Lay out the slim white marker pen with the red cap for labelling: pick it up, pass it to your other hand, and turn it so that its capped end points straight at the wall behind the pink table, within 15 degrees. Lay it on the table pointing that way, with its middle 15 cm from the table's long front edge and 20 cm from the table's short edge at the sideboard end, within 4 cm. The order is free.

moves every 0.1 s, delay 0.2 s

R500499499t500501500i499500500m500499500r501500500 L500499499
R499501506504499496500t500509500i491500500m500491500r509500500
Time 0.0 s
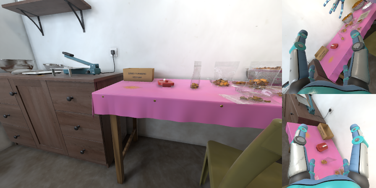C518 R552436337452528583587508548126t500427623i572500623m500572623r428500623e632468302 L469452288567507574574495433126t500573623i573500623m500427623r427500623e379493231

R496505517509498490500t500512500i488500500m500488500r512500500
R492510530515497483500t500511499i489500499m500489499r511500499
R489513540521496477500t500508499i490500499m500490499r510500499
R488515545524495474500t500506500i489500500m500489500r511500500
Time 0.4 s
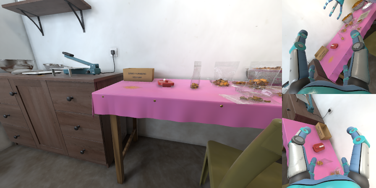C518 R550439345454524585586489550108t500439623i561500623m500561623r439500623e632470302 L469452288567507574574495433126t500573623i573500623m500427623r427500623e379493230

R488516546524495473500t500505500i488500500m500488500r512500500
R488516547525495472500t500505500i488500500m500488500r512500500e500494499
R488516547525495472500t500506500i488500500m500488500r512500500e499490501
R489516545525494472500t500508500i488500500m500488500r512500500e495489505
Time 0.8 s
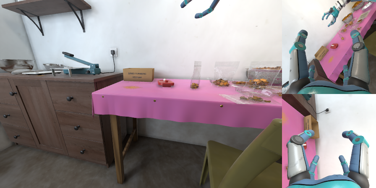C518 R544446365455511589568440542088t500446623i547500623m500547623r453500623e633469302 L469452288567507574574495433126t500573623i573500623m500427623r427500623e379493230

R489516543525494472500t500509500i488500500m500488500r512500500e494489508
R491516540525494471500t500509500i490500500m500490500r510500500e492489510
R492516536525493471500t500511500i495500500m500495500r505500500e491489511
R493515530525492471500t500512500i496500500m500496500r504500500
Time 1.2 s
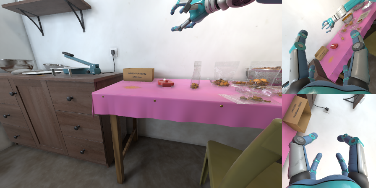C518 R539453384449498586531406516064t500457623i534500623m500534623r466500623e630464305 L469452288567507574574495433126t500573623i573500623m500427623r427500623e379493231

R494515524525492470500t500501500
R496515520524492470500t500506498i486500496m500486496r514500496
R497515516524491470500t500504500i499500500m500499500r501500500
R497514512523491469500t500508499i492500498m500492498r508500498
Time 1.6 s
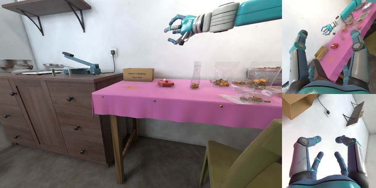C518 R536460396437492577488403480050t500465623i528500623m500528623r472500623e626462309 L469453288567507574574495433126t500573623i573500623m500427623r427500623e379493230

R497514510523492469500t500515496i484500493m500484493r516500493
R498514510523491469500t500500501i505500501m500505501r495500501
R498515510523491469500
R497515509522491469500e494530513
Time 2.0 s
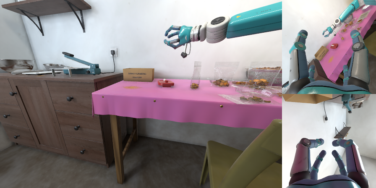C518 R534467401425499566453431446027t500477621i517500619m500517619r483500619e625468313 L469453288567507574574495433126t500573623i573500623m500427623r427500623e379493230

R497514507521490468500e493527513
R500515508520490468500e491516512 Le501501501
R500514507519489467500e490503511
R500513506517489466500e490494512
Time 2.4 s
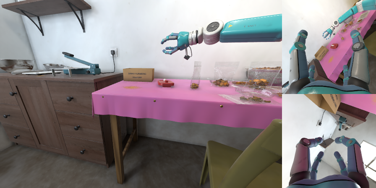C518 R533475405420516558440478423047t500470623i530500623m500530623r470500623e621477318 L469453288567507574574494433126t500573623i573500623m500427623r427500623e379493230

R501514505516489465500
R502515504514489465500
R503514503513490465500
R504515502512490464500
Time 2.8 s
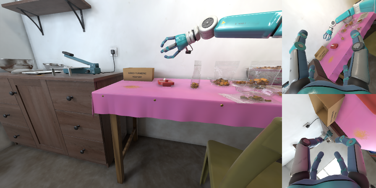C518 R533482407426543552455527415047t500470623i530500623m500530623r470500623e616473323 L469452288567507574574495433126t500573623i573500623m500427623r427500623e379493231

R504515502511490463500
R503515502510491463500
R503515501509491463500
R504515501509491463500
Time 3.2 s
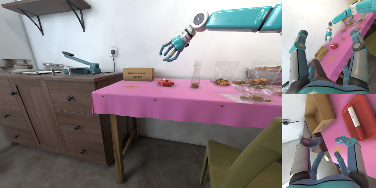C518 R535490409450569553492557418047t500470623i530500623m500530623r470500623e610471329 L469452288567507574574495433126t500573623i573500623m500427623r427500623e379493231

R503515501510491463500
R503516501510491463500
R503516501510491463500
R503514501508492468500
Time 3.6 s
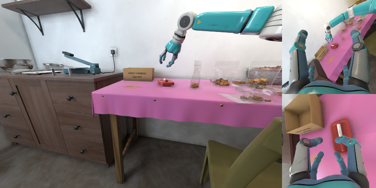C518 R537497410485579560536561429047t500470623i530500623m500530623r470500623e602471335 L469452288567507574574495433126t500573623i573500623m500427623r427500623e379493231

R503510500506494476500
R502506500504497485500
R501502500502499494500
hold
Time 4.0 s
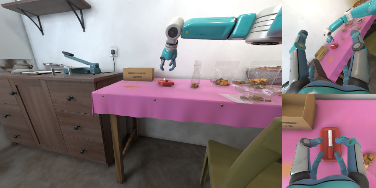C518 R539503410508574567563548439047t500470623i530500623m500530623r470500623e596473338 L469452288567507574574495433126t500573623i573500623m500427623r427500623e379493231

R501499499
hold
hold
hold
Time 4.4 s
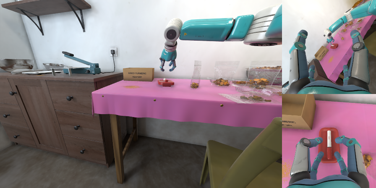C518 R539503410509573568564548440047t500470623i530500623m500530623r470500623e596473338 L469452288567507574574495433126t500573623i573500623m500427623r427500623e379493231

R501497498
hold
hold
hold
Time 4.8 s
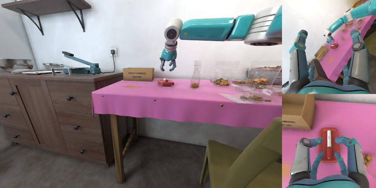C518 R539502410509573567563548439047t500470623i530500623m500530623r470500623e596473338 L469452288567507574574495433126t500573623i573500623m500427623r427500623e379493231

R500500500 L501500500
R500506500e500509501 L500505500e505513504
R500515500e500521502 L500514500e508528509
R500521500e500528502 L500520501e509535512
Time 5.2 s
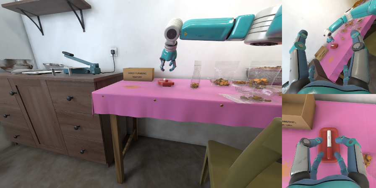C518 R539503410509573567563548439047t500470623i530500623m500530623r470500623e596474338 L469452289567507574574495433126t500573623i573500623m500427623r427500623e380494232

R500520500e500528502 L500520500e508533513
R501513499e501523502 L501515498e507526513
Re501514501 L502506497e507516511
R501498499 Le505506505
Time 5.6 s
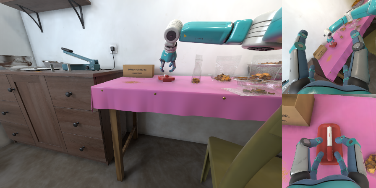C518 R539504410509573567563548439047t500470623i530500623m500530623r470500623e596477339 L469452289567507574574494433126t500573623i573500623m500427623r427500623e383500237

hold
hold
hold
hold
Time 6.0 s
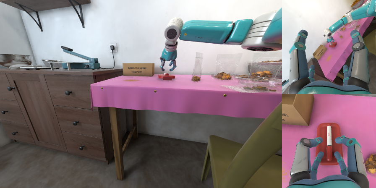C518 R539503410509573567563548439047t500470623i530500623m500530623r470500623e596477339 L469452288567507574574495433126t500573623i573500623m500427623r427500623e385500238

R501500500
R501502501500499500500
R501503502
R502503502
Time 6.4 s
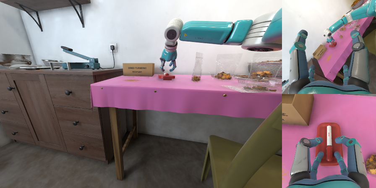C518 R539504410508573567564548440047t500470623i530500623m500530623r470500623e597477339 L469452288567507574574495433126t500573623i573500623m500427623r427500623e384500238

R502504502
R502504502
R501504501501499500500
R500504500
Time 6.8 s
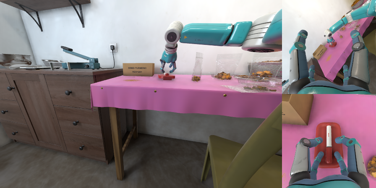C518 R540506412508573567564548440047t500470623i530500623m500530623r470500623e597478339 L469452288567507574574495433126t500573623i573500623m500427623r427500623e384500238

R500504499500500500500
R500504499
R501504499
R501504499
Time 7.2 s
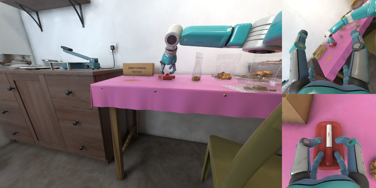C518 R540508412508573568564548440047t500470623i530500623m500530623r470500623e597479338 L469452288567507574574495433126t500573623i573500623m500427623r427500623e384500238

R500505499
R500505499
R500504499
R501498500
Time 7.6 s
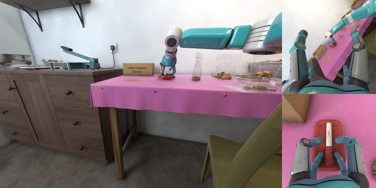C518 R540510412508573568564548441046t500470623i530500623m500530623r471500623e597480338 L469452288567507574574495433126t500573623i573500623m500427623r427500623e384500238

hold
hold
R500498499
hold
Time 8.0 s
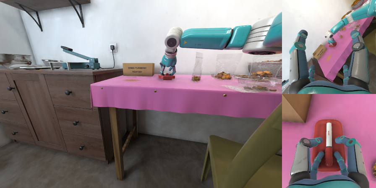C518 R540510412508573568564548440047t500470623i530500623m500530623r470500623e597480338 L469452288567507574574495433126t500573623i573500623m500427623r427500623e384500238

hold
R500499499t500506499i495500500m500495500r504500500
R500500498t500506500
Rt500505500r504500500
R501499498t500505500i495500500m500495500r504500500
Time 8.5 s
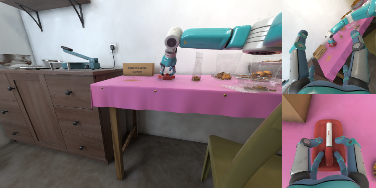C518 R540511411508573568564548440040t500474623i527500623m500527623r473500623e597480338 L469452288567507574574495433126t500573623i573500623m500427623r427500623e384500238

R501500498t500505500i495500500m500495500r504500500
R500500498t500505500i495500500m500495500r504500500
R500499498t500505500i495500500m500495500r504500500
R500499498t500505500i495500500m500495500r504500500
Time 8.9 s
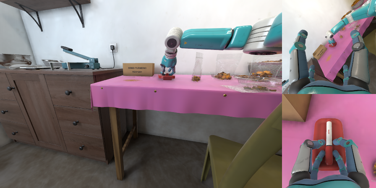C518 R540511411508573568564548440029t500480623i522500623m500522623r477500623e598480338 L469452288567507574574495433126t500573623i573500623m500427623r427500623e384500238

Rt500505500i495500500m500501500r499500500
R501499499t500505500i495500500m500501500
Rt500505500i495500500
Rt500505500i495500500
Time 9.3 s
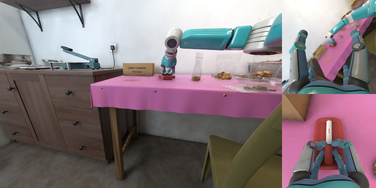C518 R540511411508573568564548440022t500486623i516500623m500521624r478500623e598480338 L469452288567507574574495433126t500573623i573500623m500427623r427500623e384500238

Rt500505500i495500500
Rt500505500i495500500
Rt500505500i494500500
Rt500501500i494500500
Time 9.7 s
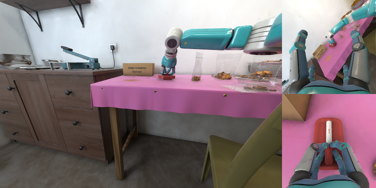C518 R540511411508573568564548440016t500492624i511500624m500521624r478500623e598480338 L469452288567507574574495433126t500573623i573500623m500427623r427500623e384500238

Ri494500499
Rt500505498i494500497m500494498r504500499
Rt500509496i490500494m500490496r508500497
Rt500508496r508500497
R500498499t500508495i490500494m500491496r508500497 L501499500t500496500i496500500m500504500r504500500
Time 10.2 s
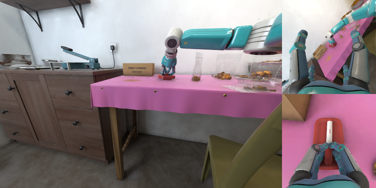C518 R540511410508573568564548441013t500493624i508500624m500520623r479500623e598480338 L469452288567507574574495433126t500573623i573500623m500427623r427500623e384500238

R500490499t500509495i489500493m500490496r509500497 L501500507498500499500t500488500i488500500m500512500r512500500
R500480500i488500493m500489495r510500496 L501502515495499498500t500488500i488500500m500512500r512500500
R499468499500497500500t500510495i487500492m500488495r511500496 L502505522492499498500t500490500i489500500m500511500r511500500
R498463497500493500500t500510494i486500491m500487494r511500495 L503507528491499498500t500494500i489500500m500511500r511500500
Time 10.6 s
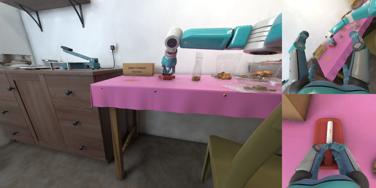C518 R540509410508573568564548441011t500494623i507500623m500519623r480500622e597478338 L469452291567508574574492433116t500565624i565500624m500435624r435500624e385501239

R494472494500485500500t500511493i485500490m500485493r512500494 L503507531490499497500t500495500i489500500m500511500r511500500
R490486491499476500500t500512493i484500490r514500494 L503507531490499497500t500495500i489500500m500511500r511500500
R489494489499472500500t500512492i483500488m500483491r514500493 L503507531490499497500t500494500i489500500m500511500r511500500
R489495488499471500500t500513492i482500488r515500493 L503506531490499497500t500493500i489500500m500511500r511500500
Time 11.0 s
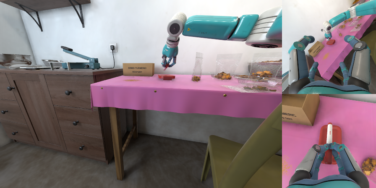C518 R537497409497573568573548452009t500495623i506500623m500518622r481500622e601473336 L470456303566516573575480437094t500555624i551500623m500449623r449500623e389500244

R488495489499471500500 L502507532490498497500t500492500i488500500m500512500r512500500
R488494490499471500500 L502507531490498497500t500491500i488500500m500512500r512500500
R488494490499471500500 L502507531490499497500t500491500i495500500m500505500r505500500
R488495489499471500500 L503506531490499497500t500489500i494500500m500506500r506500500
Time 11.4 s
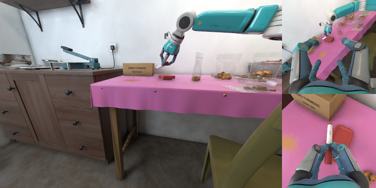C518 R531495404469574560587547487009t500495623i506500622m500518622r481500622e607470332 L471460317566524571575467442072t500547624i538500624m500462624r462500624e394498250

R488495490500471500500 L503506531490498496500t500488500
R488495490500471500500 L502507531490498497500t500494498i488500497m500512497r512500497
R487494490501470501500 L502507532490499497500t500497500i498500500m500502500r502500500
R486495489503470501500 L502506531490499497500t500498500
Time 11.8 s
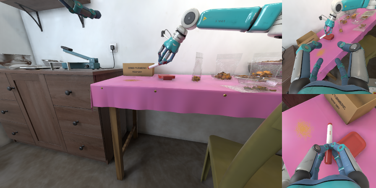C518 R526494399448575541585546524009t500495623i506500622m500518622r481500622e607471332 L472464331566531568573454449052t500533624i531500624m500469624r469500624e400495255

R486496489505471502500 L502507531490498497500i503500501m500497501r497500501
R486496489506471502500 L503507531490498497500t500498500
R486497489507472503500 L504507530491499497500
R486497489508473504500 L505508528492499497500
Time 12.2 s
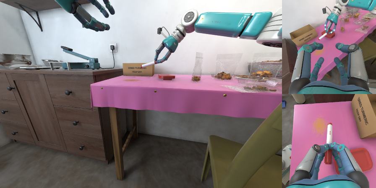C518 R519492394433572519566545560009t500495623i506500622m500518622r481500622e602477336 L472467345567538564572444459047t500531623i529500623m500471623r471500623e408489261

R486497489509473504500 L508510524494499498500
R486498489510473505500 L510512520496499499500
R486499489511473506500m501483492 L512513516498499500500
R485498489511474506500m501483492 L513513514
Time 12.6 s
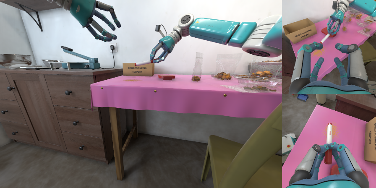C518 R513492389426567498533539586009t500495623i506500622m500518622r481500622e595482339 L475472357568542560570437466047t500530623i530500623m500470623r470500623e417485266

R485498489511474506500m501483492 L514513512500500500500
R486498489510475506500m501483492r515501493 L513513511
R489499491508479505500m501483492r515501493 L511510509
R492499494506485504500r515501493 L508507505
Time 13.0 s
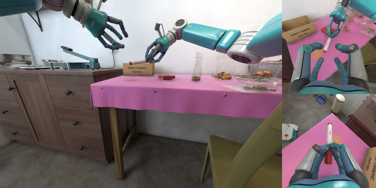C518 R506492384425562479494525597009t500495623i506500622m500518623r481500622e586486343 L480479363568543560570436467046t500530623i530500623m500470623r470500623e424485268

R495498496504492502500m501483491r515501493 L505503502
Rm501483491r515501493
Rm501483491r515501493
Rm501483491r515501493
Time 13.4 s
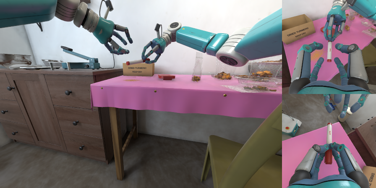C518 R503492382427561469475517595009t500495623i506500622m500518623r481500622e582487344 L483482366568543560570436467046t500530623i530500623m500470623r470500623e427485269

Rm501483491r515501493
Rm501483491r515501493
Rm501483491r515501493 L501497499
Rm501483491r515501493 L501496499
Rm501483491r515501493
Rm501483491r515501493 L500498499
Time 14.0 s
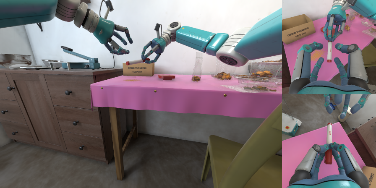C518 R503492382427561470475517595009t500495623i506500622m500518623r481500622e582487344 L483481366568543560570436467046t500530623i530500623m500470623r470500623e427485269

Rm501483491r515501493
Rm501483491r515501493
Rm501483491r515501493 L503507500502501497500
Rm501483491r515501493 L507521504506503493500
Rm501483491r515501493 L510529507507504491500
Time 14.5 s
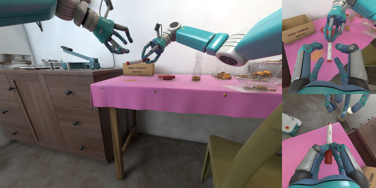C518 R503492382427561470475517595009t500495623i506500622m500518623r481500622e582487344 L484482366569541560568436466046t500530623i530500623m500470623r470500623e427486269

Rm501483491r515501493 L511526507505502494500
R501498499m501483491r514501493 L509517505503501497500t500495500i494500500m500506500r506500500
Rm501483491r514501493 L504507502
Rm501483491r515501493 L500502500t500495500i494500500m500506500r506500500
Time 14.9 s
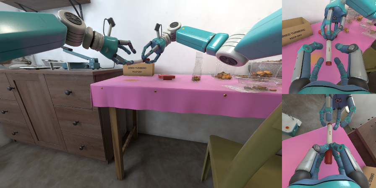C518 R503492382427561470475517595009t500495623i506500622m500518623r481500622e582487344 L488493369574530560561433458044t500529623i529500623m500471623r471500623e432495268

Rm501483491r515501493 L500501498t500495500i494500500m500506500r506500500
Rm501483491r515501493 Lt500495500i494500500m500506500r506500500
Rm501483491r514501493 L500500499t500495500i494500500m500506500r506500500
Rm501483491r514501493 Lt500495500i494500500m500506500r506500500
